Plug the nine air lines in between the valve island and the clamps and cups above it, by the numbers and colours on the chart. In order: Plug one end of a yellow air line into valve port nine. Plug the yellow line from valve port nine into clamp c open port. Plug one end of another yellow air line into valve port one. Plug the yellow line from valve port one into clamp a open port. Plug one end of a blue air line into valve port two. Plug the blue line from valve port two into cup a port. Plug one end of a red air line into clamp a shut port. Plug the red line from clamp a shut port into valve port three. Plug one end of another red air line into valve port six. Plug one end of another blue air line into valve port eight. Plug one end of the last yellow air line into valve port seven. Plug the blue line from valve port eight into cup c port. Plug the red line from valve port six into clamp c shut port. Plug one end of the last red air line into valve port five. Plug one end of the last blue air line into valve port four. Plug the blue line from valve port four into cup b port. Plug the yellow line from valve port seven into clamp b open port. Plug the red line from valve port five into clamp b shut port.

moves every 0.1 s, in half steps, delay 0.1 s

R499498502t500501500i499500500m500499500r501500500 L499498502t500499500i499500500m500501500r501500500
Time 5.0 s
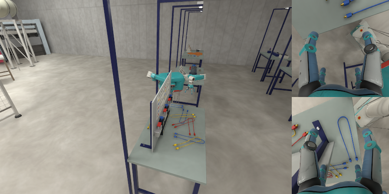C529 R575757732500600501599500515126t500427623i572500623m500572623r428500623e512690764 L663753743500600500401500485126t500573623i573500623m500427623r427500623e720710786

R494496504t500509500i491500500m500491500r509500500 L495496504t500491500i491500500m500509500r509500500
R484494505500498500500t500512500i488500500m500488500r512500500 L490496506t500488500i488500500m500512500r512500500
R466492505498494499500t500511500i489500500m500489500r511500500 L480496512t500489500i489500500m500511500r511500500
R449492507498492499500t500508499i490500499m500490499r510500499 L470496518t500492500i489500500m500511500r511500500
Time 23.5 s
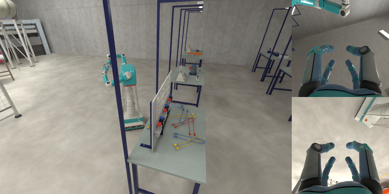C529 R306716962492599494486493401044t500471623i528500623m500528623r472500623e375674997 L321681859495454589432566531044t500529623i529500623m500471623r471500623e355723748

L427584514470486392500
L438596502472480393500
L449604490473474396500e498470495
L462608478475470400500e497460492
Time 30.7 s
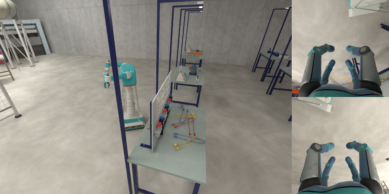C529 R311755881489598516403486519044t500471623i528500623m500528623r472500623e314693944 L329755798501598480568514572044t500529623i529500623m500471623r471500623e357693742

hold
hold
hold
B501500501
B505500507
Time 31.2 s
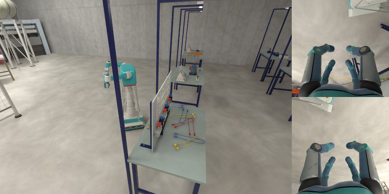C529 R312755881489598516403486519044t500471623i528500623m500528623r472500623e313694944 L329755798501598480568514572044t500529623i529500623m500471623r471500623e357693742

B510500515
B516501525
L501498498 B521502533
B527503538
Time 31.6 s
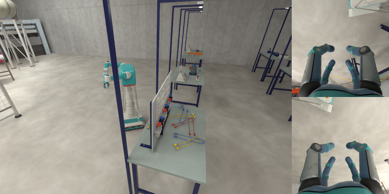C529 R307755876489598516402486515044t500471623i528500623m500528623r472500623e306694939 L328755794501598480565514575044t500529623i529500623m500471623r471500623e357693739

R499498497 L499498497 B532504542
L499498497 B537505545
L501498498500498500500 B542507549
B546509550
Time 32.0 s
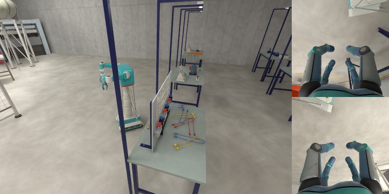C529 R292755857486598514401486500044t500471623i528500623m500528623r472500623e281694919 L326755779505598481553514584044t500529623i529500623m500471623r471500623e364693729

B549510551
B552512555
B555514556
R501498498 B557516558
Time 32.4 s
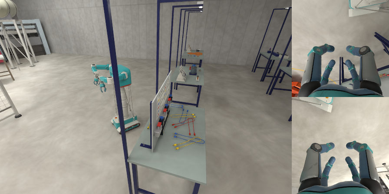C529 R275755826484598511403486479044t500471623i528500623m500528623r472500623e251694885 L325755757509598482533514593044t500529623i529500623m500471623r471500623e372693717

B558518561
B559519562
B559521561
B558524560
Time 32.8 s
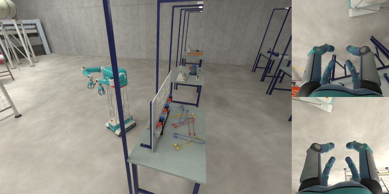C529 R262755787482598506411486456044t500471623i528500623m500528623r472500623e225694838 L327755732513598485510514599044t500529623i529500623m500471623r471500623e383693704

B556525558
B553527554
B551529551
L502498501 B548531547
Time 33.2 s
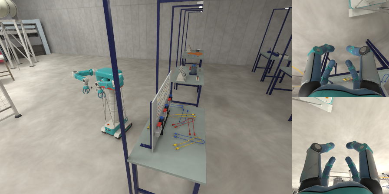C529 R259755746481598502424486437044t500471623i528500623m500528623r472500623e211694787 L335755708516598488486514598044t500529623i529500623m500471623r471500623e396693694

B544533543
B540535537
B535536529
B530538522
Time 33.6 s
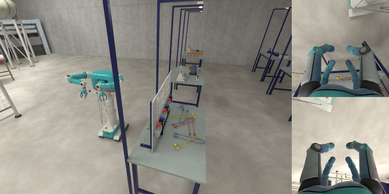C529 R264755709481598498439486422044t500471623i528500623m500528623r472500623e209694735 L346755688518598492465514593044t500529623i529500623m500471623r471500623e410693687

B526539515
R502496505 B522541508
B516542501
L500496504 B511543492
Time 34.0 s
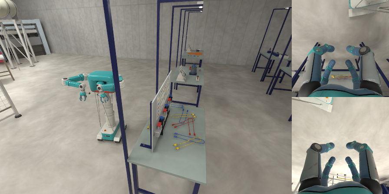C529 R269755693481598496447487416044t500471623i528500623m500528623r472500623e211694718 L353755680519598494457514589044t500529623i529500623m500471623r471500623e415693686

B507543484
L498496504500502500500
R496498503
L503498499
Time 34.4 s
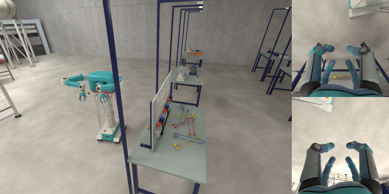C529 R266755694481598497445486418044t500471623i528500623m500528623r472500623e209694720 L350755678519598493460514591044t500529623i529500623m500471623r471500623e412693682

hold
hold
hold
hold
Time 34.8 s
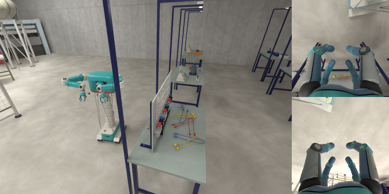C529 R268755692481598496446486417044t500471623i528500623m500528623r472500623e210694717 L352755678519598494458514590044t500529623i529500623m500471623r471500623e414693684

hold
hold
B500500500
B502500503
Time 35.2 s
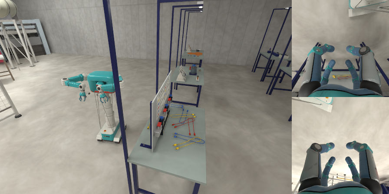C529 R268755692481598496446486417044t500471623i528500623m500528623r472500623e210694717 L352755678519598494458514590044t500529623i529500623m500471623r471500623e414693684

B510500505
B518501507
B522501516
B527501526
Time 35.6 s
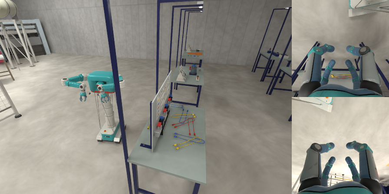C529 R271755689481598495449486415044t500471623i528500623m500528623r472500623e212694711 L355755678519598494455514588044t500529623i529500623m500471623r471500623e417693684

B531502530
B536504533
R502500496 L502500496 B540505537
B545506543
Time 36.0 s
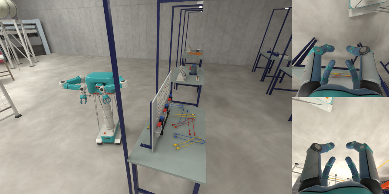C529 R280755670482598493460486409044t500471623i528500623m500528623r472500623e219694685 L365755669520598496445514582044t500529623i529500623m500471623r471500623e425693683

B549507546
B553509546
R501498498 B557510550
B560512556
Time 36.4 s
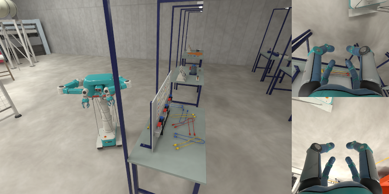C529 R299755643484598490478486403044t500471623i528500623m500528623r472500623e236694646 L382755658520598500430514570044t500529623i529500623m500471623r471500623e439693684

L502498501 B564513558
B566515559
B568517560
B569519563
